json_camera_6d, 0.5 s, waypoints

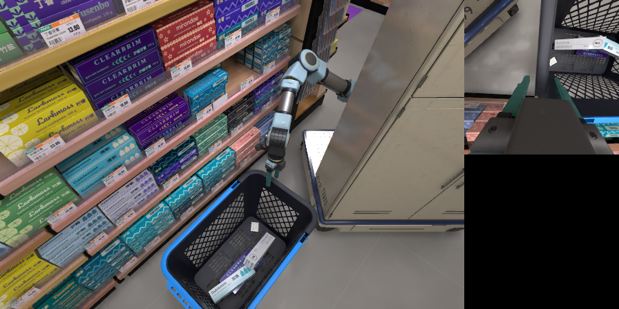R 175 109 1186, 2 70 72, -67 54 -51, 50. Camera 1402, -1 -59 -81
{"arm": {"position": [0.175, 0.109, 1.186], "rotation": [0.745, 0.471, -0.473, -0.667, 0.541, -0.512], "gripper": 0.050}}

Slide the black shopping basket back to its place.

{"arm": {"position": [0.174, 0.047, 1.123], "rotation": [0.745, 0.471, -0.473, -0.667, 0.541, -0.512], "gripper": 0.073}}
